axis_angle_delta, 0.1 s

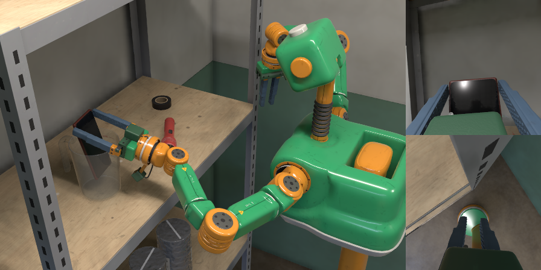R 275 -181 62, 13 -10 -99, -64 -76 -1, 20. L 512 325 195, 95 17 27, 17 -99 1, 77. Camera -247 1095 847, 42 -72 -55, -87 -49 -2

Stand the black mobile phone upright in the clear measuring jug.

right position: 0.0 0.0 0.0
left position: 0.0 0.0 -1.9; rotation: -0.06 0.99 0.08 0.3; gripper: 7.3
